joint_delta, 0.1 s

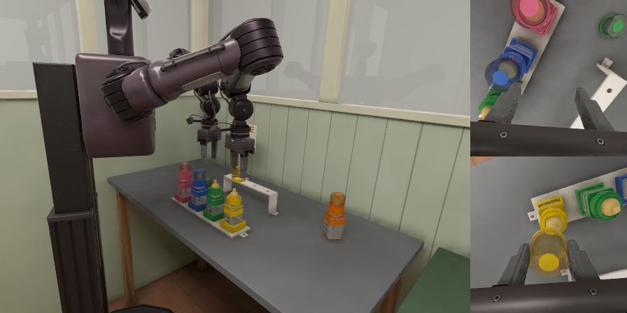R joints 115 31 -112 120 -72 14 166, 395 -96 217, 1 0 -100, -19 98 0, 47. L joints 119 40 -118 131 -69 11 -48, 357 142 201, 0 0 -100, 70 71 0, 68. Torso joints 770. Base. Camera 80 -915 518, 33 90 -27, 94 -33 4

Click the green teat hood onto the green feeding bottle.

R476485489504518470504490 L484565434450514458376500 B500500500
